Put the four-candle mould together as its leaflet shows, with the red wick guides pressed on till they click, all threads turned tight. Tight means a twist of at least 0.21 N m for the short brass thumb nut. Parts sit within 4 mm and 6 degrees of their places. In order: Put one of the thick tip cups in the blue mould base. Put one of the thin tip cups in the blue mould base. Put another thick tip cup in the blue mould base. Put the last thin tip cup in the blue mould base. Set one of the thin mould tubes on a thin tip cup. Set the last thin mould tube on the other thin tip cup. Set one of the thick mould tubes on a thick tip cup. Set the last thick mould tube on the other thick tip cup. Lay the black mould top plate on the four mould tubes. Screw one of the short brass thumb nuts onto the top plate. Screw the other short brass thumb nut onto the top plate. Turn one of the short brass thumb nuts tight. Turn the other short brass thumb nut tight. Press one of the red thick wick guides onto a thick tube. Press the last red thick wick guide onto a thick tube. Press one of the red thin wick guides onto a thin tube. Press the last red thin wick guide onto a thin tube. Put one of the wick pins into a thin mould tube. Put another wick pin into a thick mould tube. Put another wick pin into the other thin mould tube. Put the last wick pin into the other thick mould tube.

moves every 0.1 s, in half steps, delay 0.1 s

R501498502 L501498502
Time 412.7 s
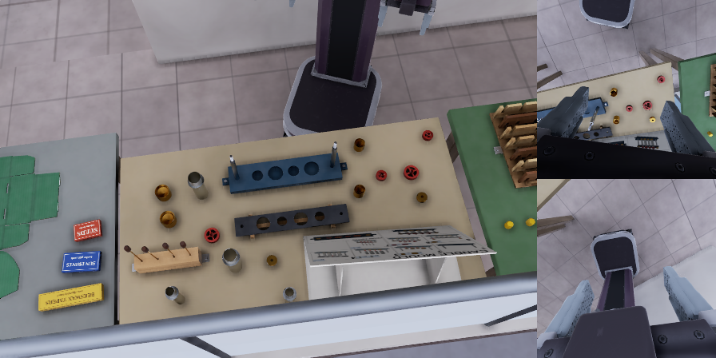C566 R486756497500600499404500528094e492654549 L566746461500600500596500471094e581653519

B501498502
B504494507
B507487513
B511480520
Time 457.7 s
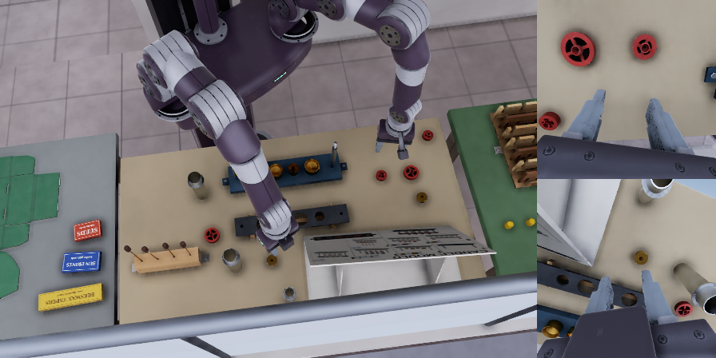C566 R489806335506600493421501439040e461692369 L569828415499600500401499513054e555704428

R511468404476502485500
R528474414483502488500
R536484425488500491500
R528502451
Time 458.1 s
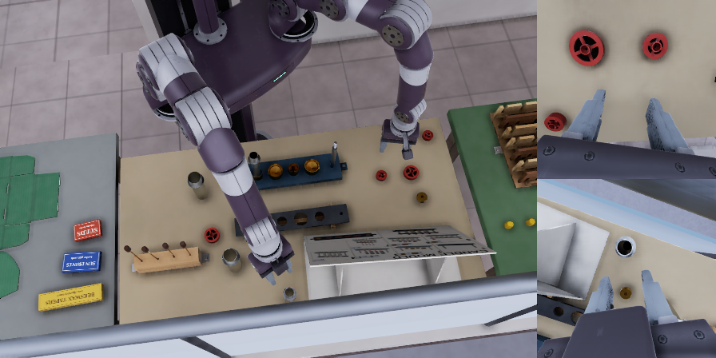C566 R490799315517596478420500439040e456692365 L572829416500600500401500513054e556705429

R516516475
R506512491 L498498501
R502504499
hold
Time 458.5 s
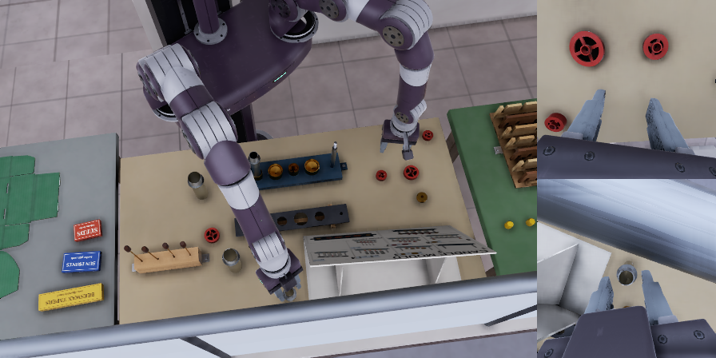C566 R495801307519595476421500439040e458697362 L572829416500600500401500513054e556705429

hold
hold
hold
R500512500
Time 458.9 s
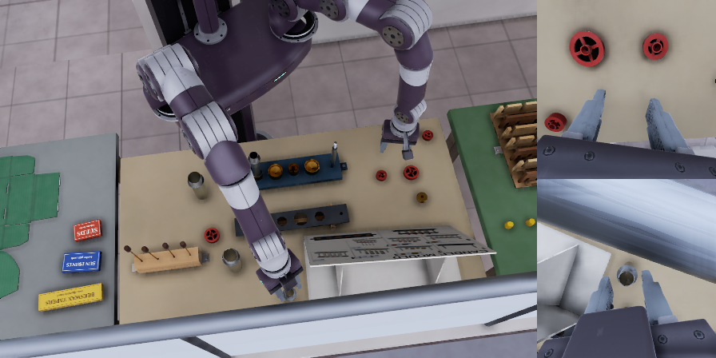C566 R495801307519595476421500439040e458698362 L572829416500600500401500513054e556705429

R501528502
R501534502497500500500
R500534500
R498528501
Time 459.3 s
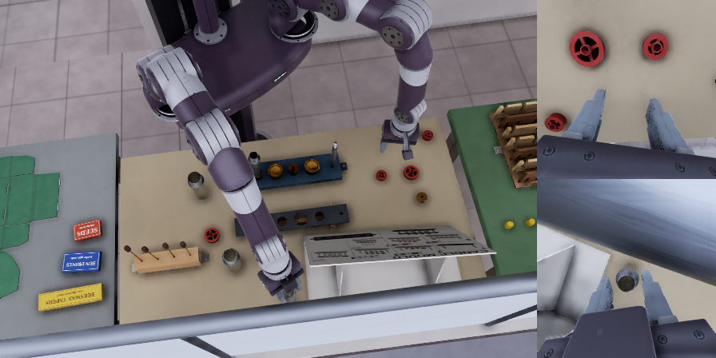C566 R495807307519595475421500439040e459701361 L572829416500600500401500513054e556705429

R498522501
R498510501
hold
hold
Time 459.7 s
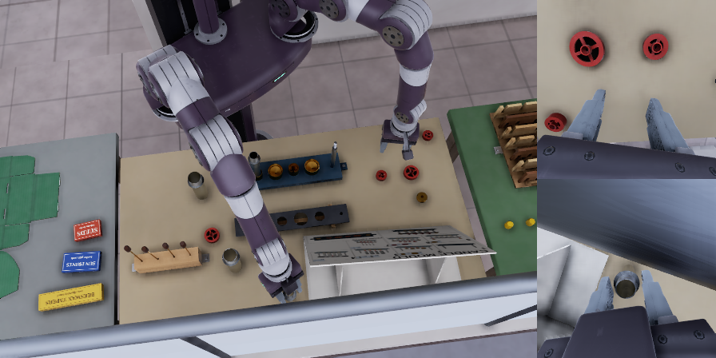C566 R495812307519595475421500439040e460705359 L572829416500600500401500513054e556705429

R500498503500500500460
hold
R498498501
hold
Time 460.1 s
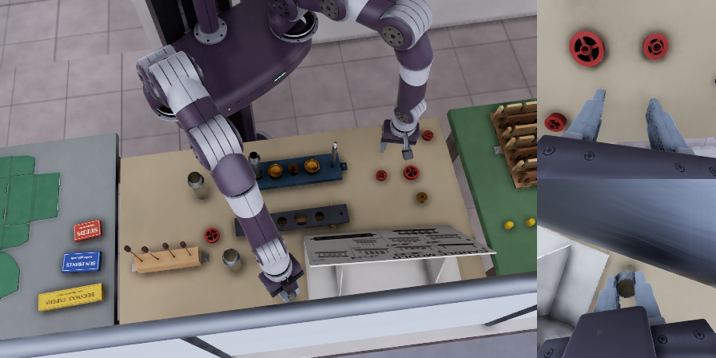C566 R495812307519595475421500439023e460705359 L572829416500600500401500513054e556705429

hold
hold
R495474506
R490450517
R478444544
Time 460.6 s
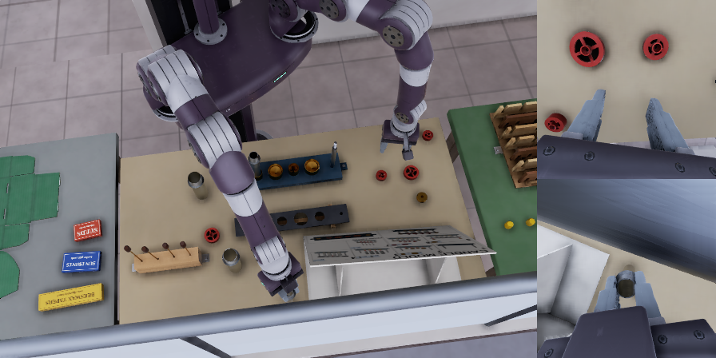C566 R495808308519595475421500439023e459703360 L572829416500600500401500513054e556705429

R464450569
R455462586501504502500
R452474596503510500500
R461480602503516500500
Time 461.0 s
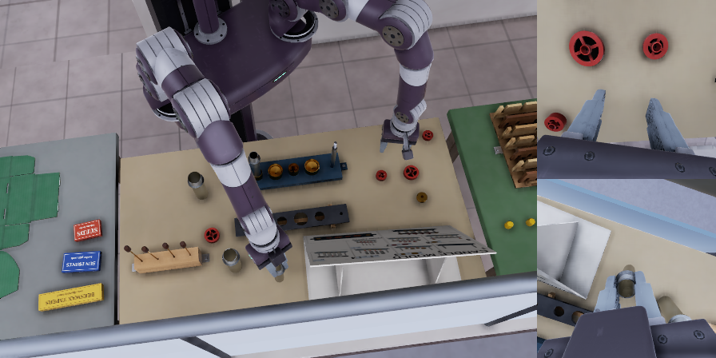C566 R487799323518595474419499441023e455689369 L572829416500600500401500513054e556705429

R472482606503520500500
R492482609501522502500
R506482611501522502500
R525484606503522500500e493496580
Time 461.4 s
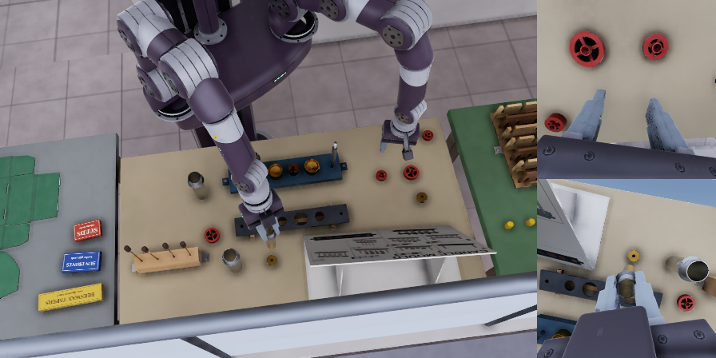C566 R483795345514595471411499454023e449684387 L572829416500600500401500513054e556705429

R540488600503520500500e514490555
R547492600503520500500e526488545
R546496601502520499500e530492543
R537504602502518499500e533496540
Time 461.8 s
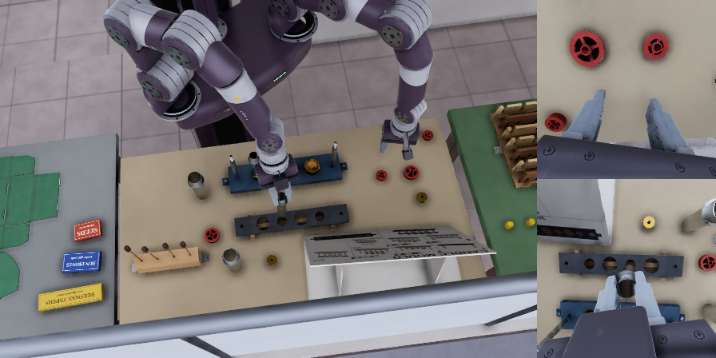C566 R491793367509595470405499469023e450683402 L572829416500600500401500513054e556705429

R529510606502518499500e542496539 Le500500500
R522516603502518499500e540504540
R515520596502516499500e530514543
R506518578503512500500e521514534
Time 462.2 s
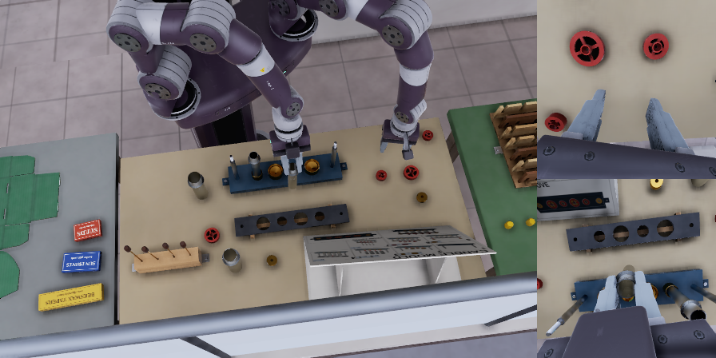C566 R498795388505595468402500482023e457683411 L572829416500600500401500513054e556705429

R502514556503508500500
R500508530502504499500
hold
hold
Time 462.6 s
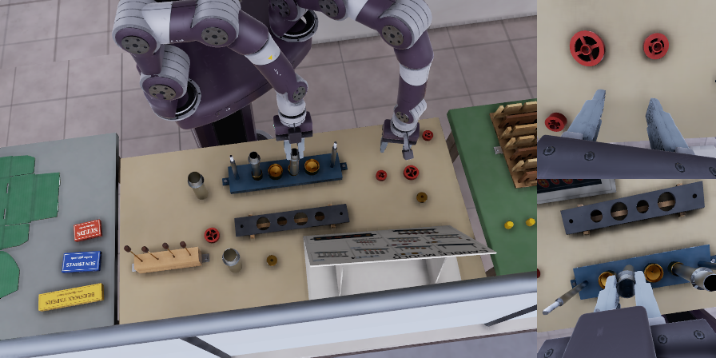C566 R499798399504595469401500487023e460685417 L572829416500600500401500513054e556705429

hold
R496502515
R493506528
R494508525
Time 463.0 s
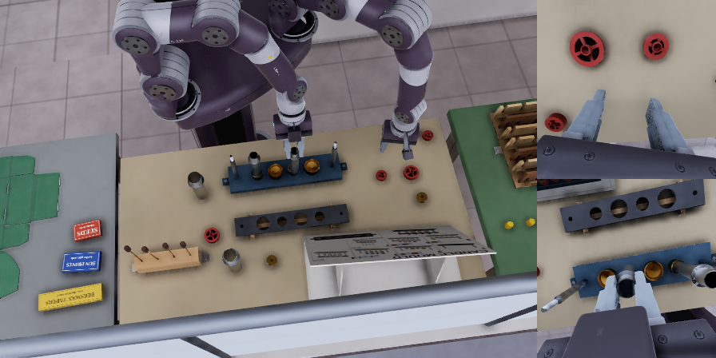C566 R498799400504595469401500487023e460685418 L572829416500600500401500513054e556705429

R495510514
R496514505
R498514501
R498516501
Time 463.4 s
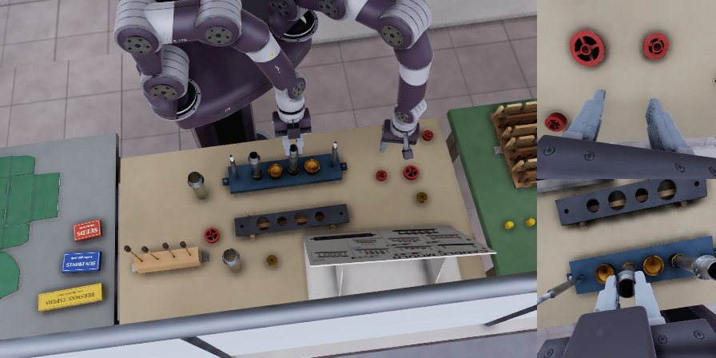C566 R498802403504595469401500487023e461687420 L572829416500600500401500513054e556705429

R498516501
hold
hold
R496500501
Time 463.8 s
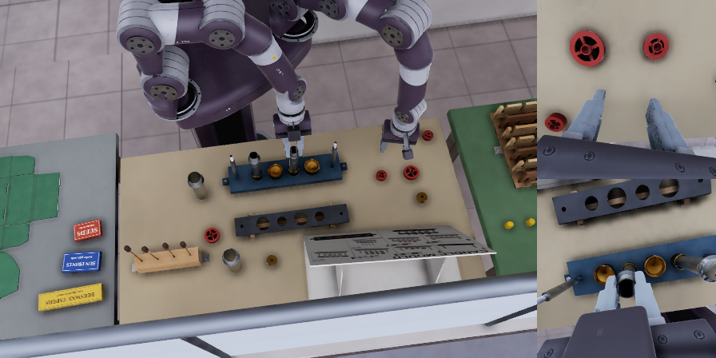C566 R498804403504595469401500487023e462690420 L572829416500600500401500513054e556705429

hold
R496500501500500500511
hold
hold
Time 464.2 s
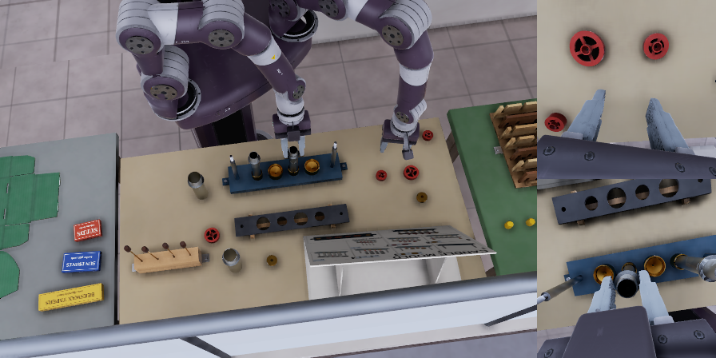C566 R498804403504595469401500487034e462690420 L572829416500600500401500513054e556705429

R498498501
R498494501
R498474501
R498452497
R491444484503500500500e484452489 Le498500501
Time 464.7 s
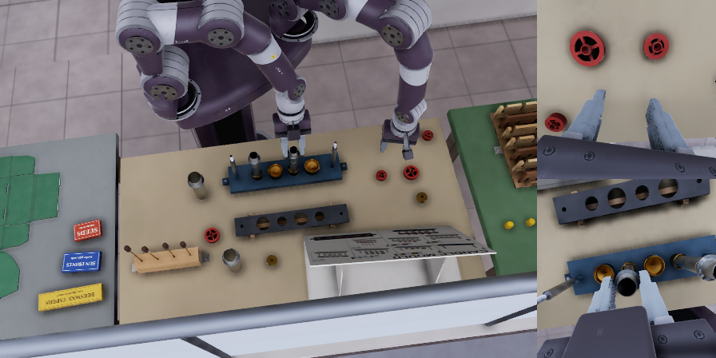C566 R498802403504595469401500487034e461688420 L572829416500600500401500513054e556705429

R479450468506500501527
R466470445511500502500
R455488426518498504500
R449498418520494503500
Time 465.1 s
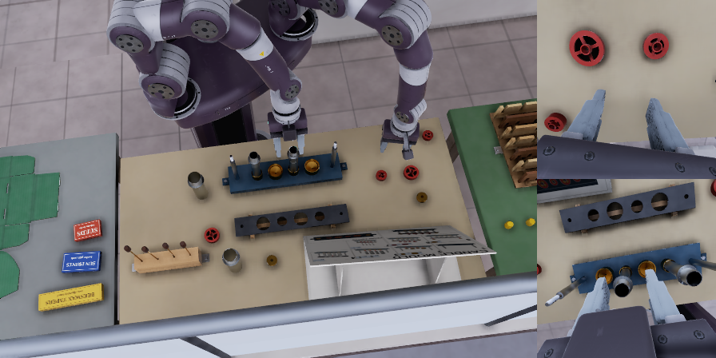C566 R494793396504596474401500486061e456678415 L572829416500600500401500513054e556705429

R446504415517492502500
R448506417515490504500
R446506415515488504500
R448506414515488504500
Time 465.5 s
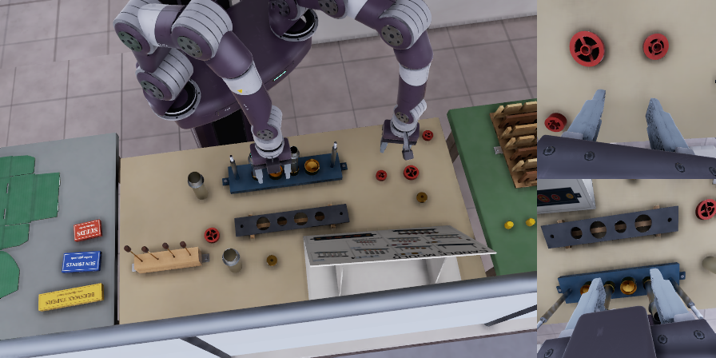C566 R483793378503599489402500480061e456674399 L572829416500600500401500513054e556705429

R447508412514490505500
R445510414509490506500
R447512412504490502500
R447514412501490502500
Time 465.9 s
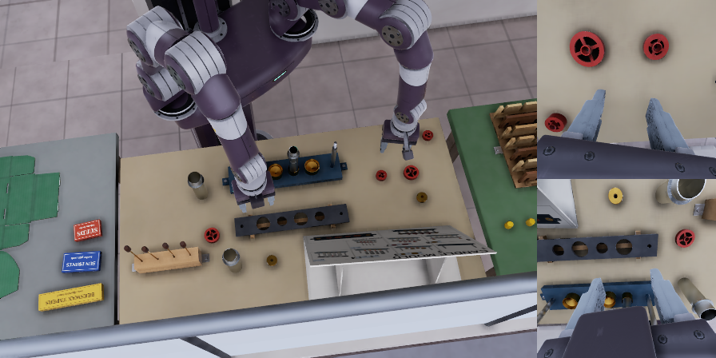C566 R473795359501600500404501472061e453675382 L572829416500600500401500513054e556705429

R448518414498490501500
R449520416497490502500
R454520422497492502500
R463516438498494501500
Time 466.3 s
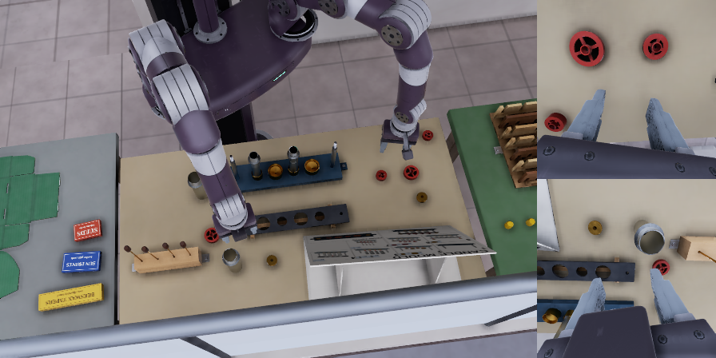C566 R462799341500600501406501465061e447681369 L572829416500600500401500513054e556705429

R473512458
R486506478497498500500
hold
hold
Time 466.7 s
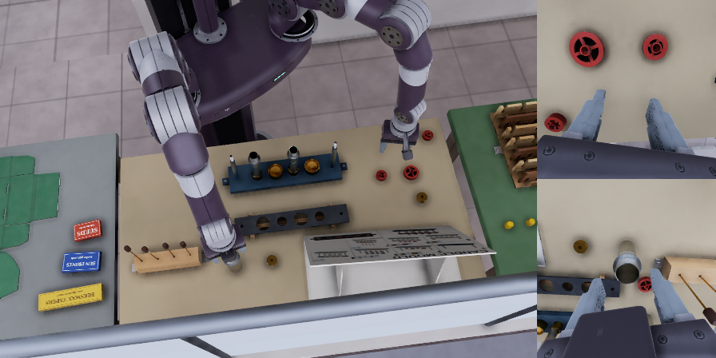C566 R456802331500600501408501462061e443685363 L572829416500600500401500513054e556705429

R498498501498500501500
hold
hold
R498514504
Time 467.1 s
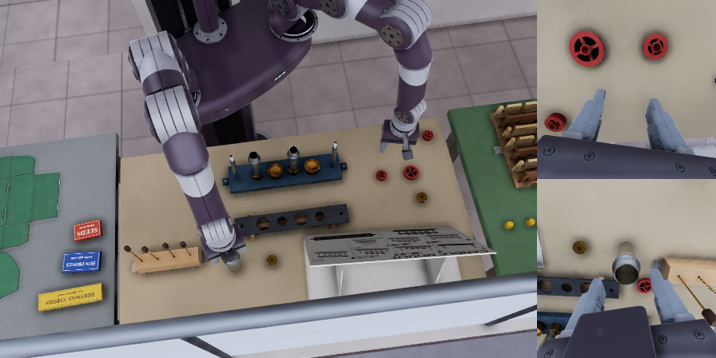C566 R456802331500600500408500462061e443685363 L572829416500600500401500513054e556705429

R498528507
R498536507
R498536504
R498530504
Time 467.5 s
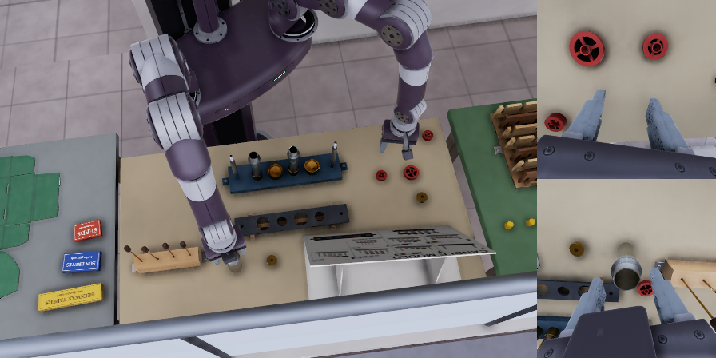C566 R456807331500600500408500462061e444689361 L572829416500600500401500513054e556705429

R498522501
hold
hold
R500498503
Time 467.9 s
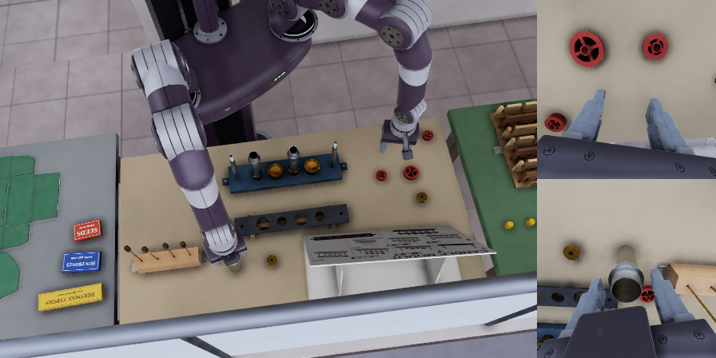C566 R456812331500600500408500462061e445693359 L572829416500600500401500513054e556705429

R500498503500500500460
R498498501500500500460
R498498501500500500460
R498500501500500500490
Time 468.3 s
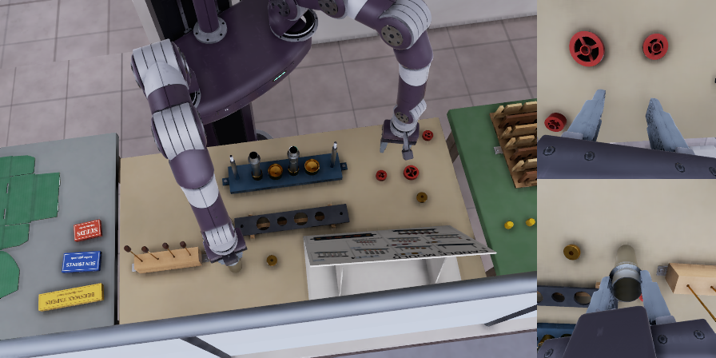C566 R456812331500600500408500462036e445693359 L572829416500600500401500513054e556705429

R498500501500500500490
R498500501500500500490
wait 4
R505476504500498500500
R514454509500494500500
R542448523500490500500
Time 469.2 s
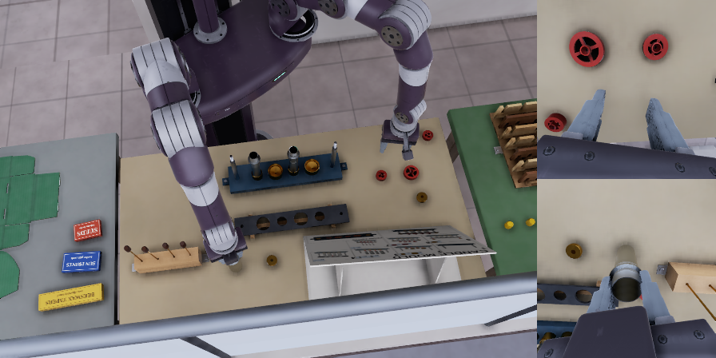C566 R457809331500600500408500461036e445692360 L572829416500600500401500513054e556705429

R570456537500488500500
R588468547500486500500
R593478550502484499500
R594484555502482499500
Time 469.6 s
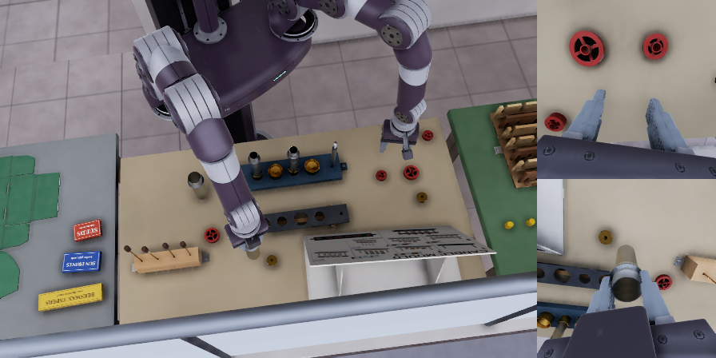C566 R472801340499600499412499452036e452685368 L572829416500600500401500513054e556705429

R592486556500484497500
R588488564500484497500
R581488574502484499500
R574488585502484499500
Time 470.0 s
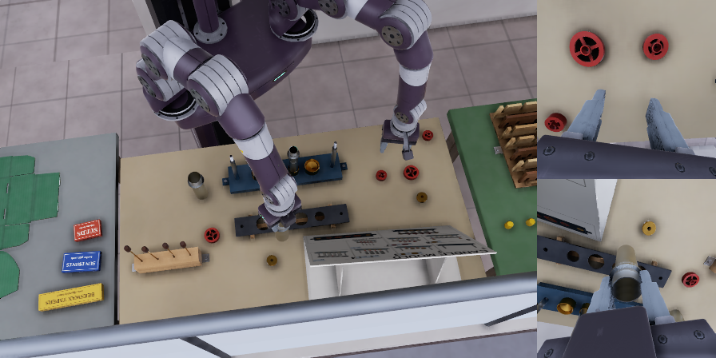C566 R492799353499600499419499442036e463683377 L572829416500600500401500513054e556705429

R566488591500482497500
R555488596502482499500
R544488599502484499500
R537490602502484499500
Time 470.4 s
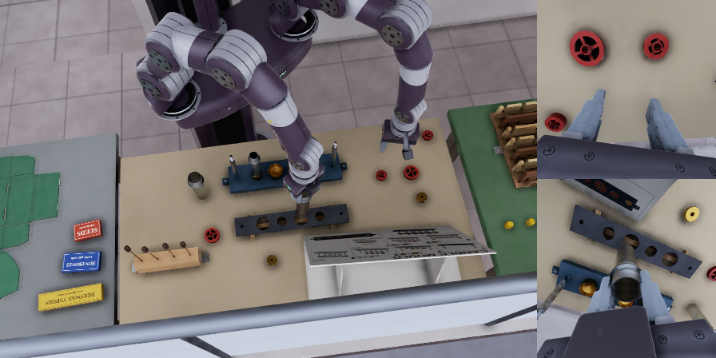C566 R505796373499600499427499432036e471682389 L572829416500600500401500513054e556705429

R531492604502484499500
R526498605502484499500
R525502596502486499500
R518512571503488500500
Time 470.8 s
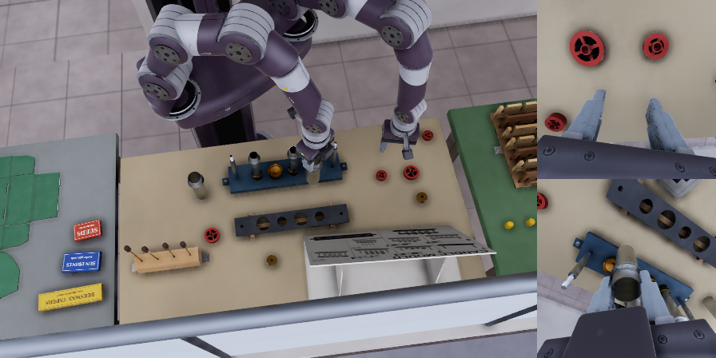C566 R512795395500600499435499424036e476680403 L572829416500600500401500513054e556705429

R510520547503492500500
R502514523502496499500
hold
hold
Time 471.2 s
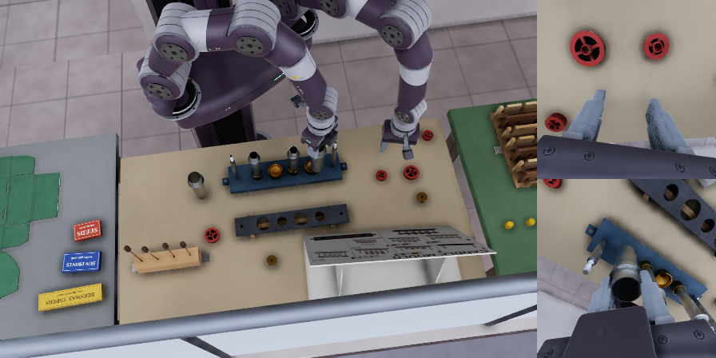C566 R514798403500600499439499421036e479682409 L572829416500600500401500513054e556705429

hold
R489502508
R480506517
R481510514
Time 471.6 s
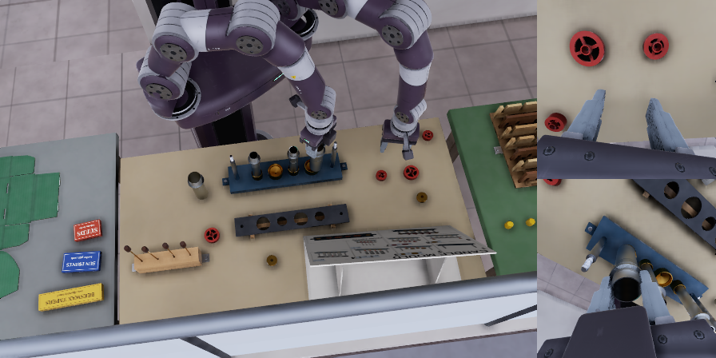C566 R513799404500600500439500421036e479682409 L572829416500600500401500513054e556705429

R488512507
R492514503
R497516502
R498516501
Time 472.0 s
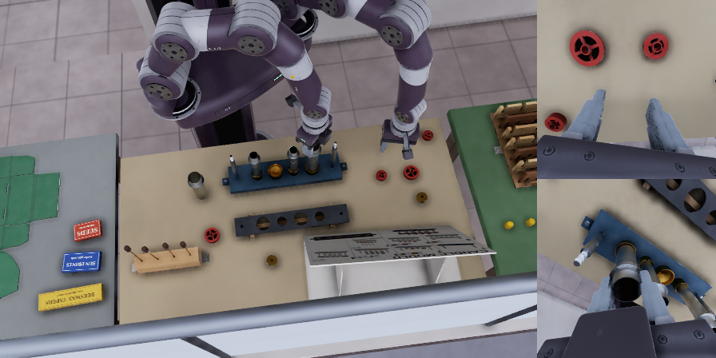C566 R511802406500600500439500421036e479684410 L572829416500600500401500513054e556705429

R497514500
R497508500
hold
hold
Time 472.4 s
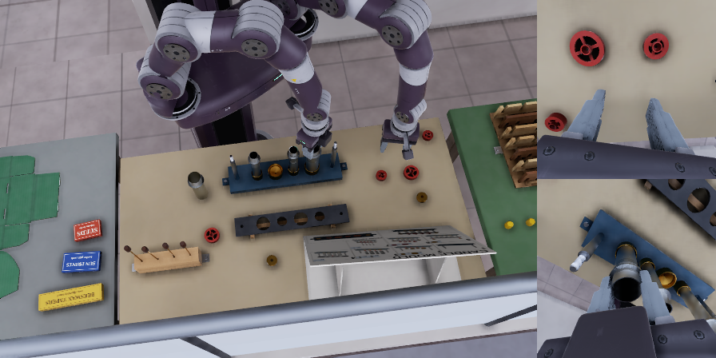C566 R511804406500600500439500421036e481686410 L572829416500600500401500513054e556705429

hold
R496502501500500500510
hold
hold
R498500501
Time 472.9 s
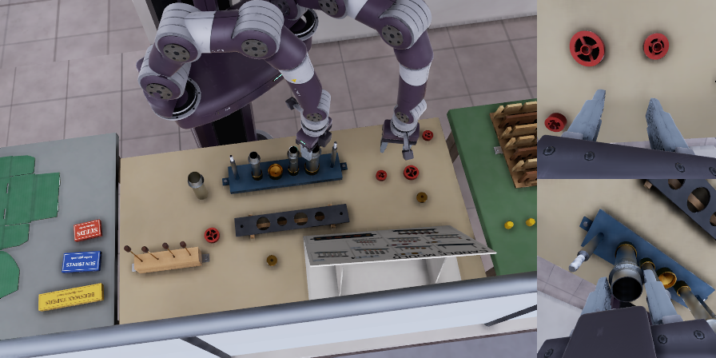C566 R511805406500600500439500421046e481686410 L572829416500600500401500513054e556705429

R498486501 L504486499
R497460500 L516468498500502500500
R495444494500506500500 L528448497
R494444482500516500500 L536434495
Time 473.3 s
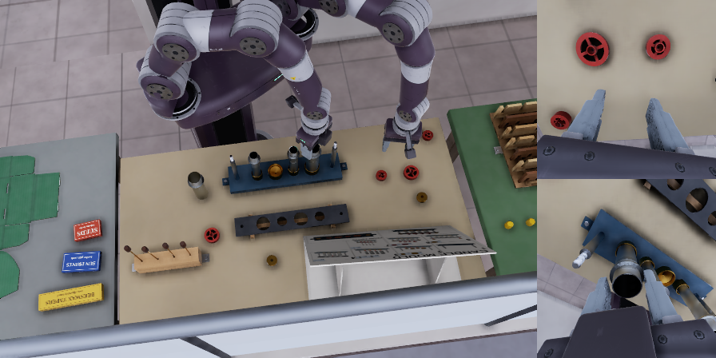C566 R511801406500600500439500421046e479683410 L574826415500600500401500513054e556703430

R490458460500524500516 L536436495
R482482436501528502500 L529450496
R479500418501532502500 L516470498
R476510408500534500500 L506486498
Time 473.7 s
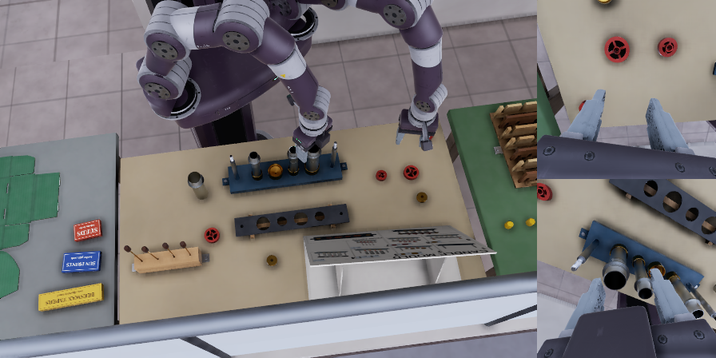C566 R509793398500600500427500432062e474677406 L581813415500600500401500514054e555695434

R474516409499534498500
R476520418497532500500
R482524436498528501500
R488530461498520501500
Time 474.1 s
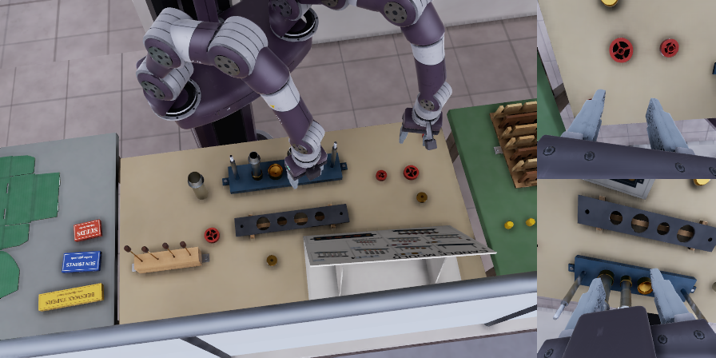C566 R505796379500600501412501452062e472680394 L582812414500600500401500514054e555694435

R493526480497512500500
R496512495497506500500
hold
hold
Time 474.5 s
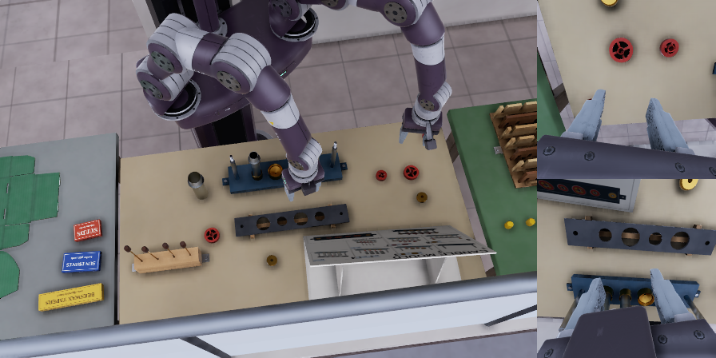C566 R504801373500600500408500461062e473684390 L582812414500600500401500514054e555694435

hold
R497500500 B500502497
B498509487
B496519472
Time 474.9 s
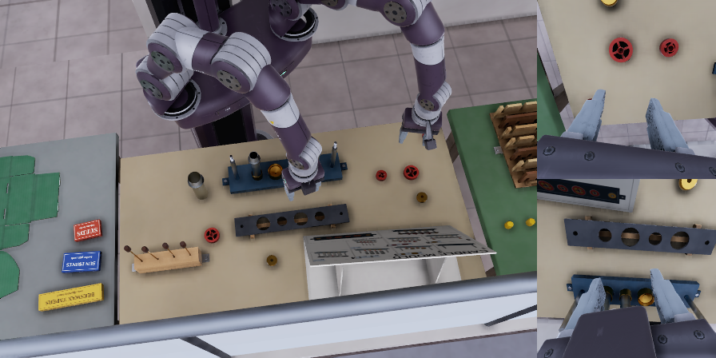C566 R504801373500600500408500462062e473684390 L582812414500600500401500514054e555694435

R501498504500500500500 B495529458
R503496508 B494537448
B494544437
B493548431
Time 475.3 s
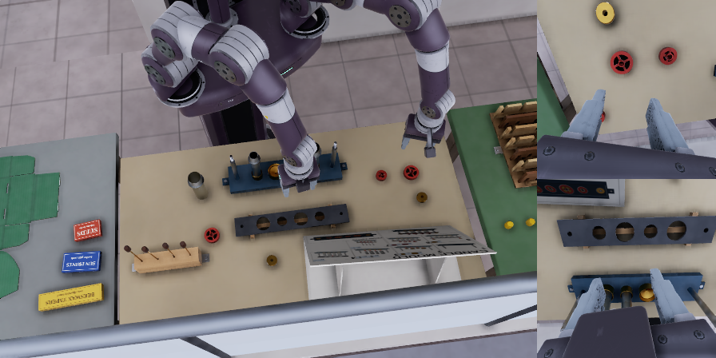C566 R501801376500600500404500473062e473684396 L584811408500600500403500525054e560694431

B493551427
B493551427
B493547431
B493544436
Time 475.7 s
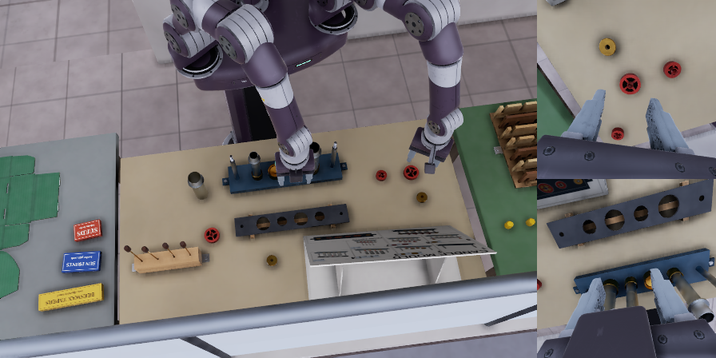C566 R499801382500600500400500494062e475684408 L586812396500600500411500545054e567694423

B494538445
B495530456
B497521469
B498511484
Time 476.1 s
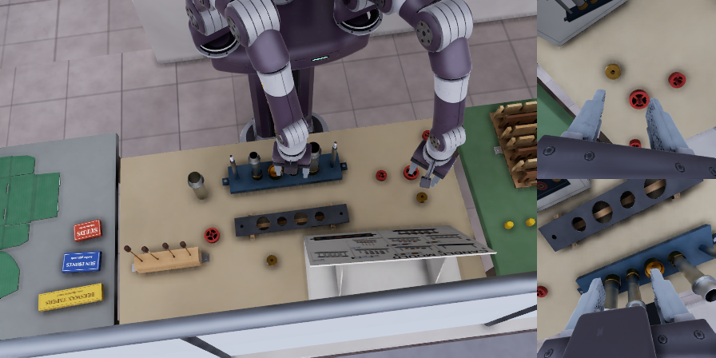C566 R497801387500600500401500511062e478684416 L586812386500600500420500560054e572694416

hold
hold
hold
hold
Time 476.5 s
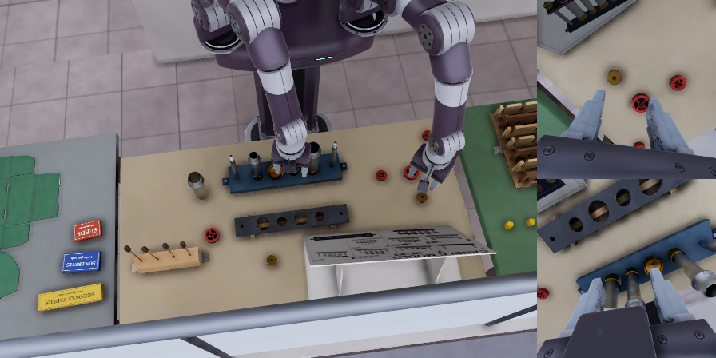C566 R496801388500600500401500514062e479684418 L585812384500600500422500562054e572694415

hold
hold
hold
hold
